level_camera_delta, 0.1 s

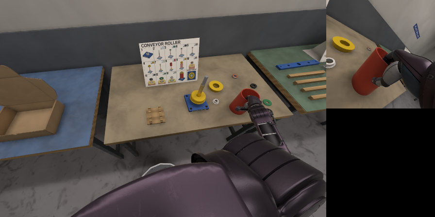R 483 574 388, 15 92 37, 46 -40 79, 35, tips 13 16 104, 18 63 105, 3 63 106, -10 64 102, -22 67 92. Base. Camera 693, 0 85 53, 100 0 0

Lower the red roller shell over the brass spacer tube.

R500507499500500500501t500500500i500500500m500500500r500499500l499499500 B500500500
